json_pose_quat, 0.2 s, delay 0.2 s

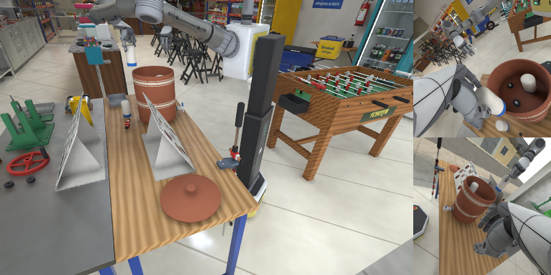R 645 18 1189, 0 0 -100, -27 96 0, 36, tips 14 25 134, 25 77 136, 6 77 136, -11 43 71. L 557 424 1252, 2 1 -100, -21 98 0, 28, tips 14 -20 134, 17 -81 136, 7 -48 68, -11 -47 60. Base. Camera -479 1245 1481, 44 -72 -54, -84 -54 4
{"right": {"position": [0.645, 0.018, 1.189], "rotation": [0.001, -0.134, 0.991, 0.000], "gripper": 0.036, "thumb": [0.014, 0.025, 0.134], "index": [0.025, 0.077, 0.136], "middle": [0.006, 0.077, 0.136], "ring": [-0.011, 0.043, 0.071]}, "left": {"position": [0.557, 0.424, 1.252], "rotation": [0.008, -0.105, 0.994, 0.003], "gripper": 0.028, "thumb": [0.014, -0.020, 0.134], "index": [0.017, -0.081, 0.136], "middle": [0.007, -0.048, 0.068], "ring": [-0.011, -0.047, 0.060]}, "base": [0.000, 0.000, 0.000]}

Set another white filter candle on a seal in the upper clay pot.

{"right": {"thumb": [0.015, 0.025, 0.134], "index": [0.025, 0.077, 0.135]}, "left": {"position": [0.514, 0.392, 1.233], "rotation": [0.001, -0.011, 1.000, -0.001], "gripper": 0.013, "thumb": [0.015, -0.046, 0.128], "index": [0.019, -0.054, 0.128], "ring": [-0.011, -0.046, 0.061]}}
